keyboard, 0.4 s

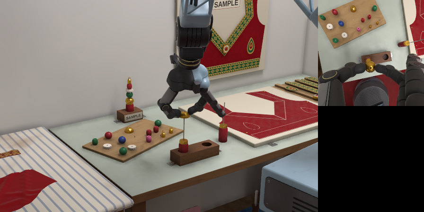R 77 544 1455, -4 95 32, 93 -8 36, 22, tips 0 -25 158, 30 106 171, 0 20 160, -30 106 171. Camera 696, 0 34 94, 100 0 0

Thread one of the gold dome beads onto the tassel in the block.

> f4 x15
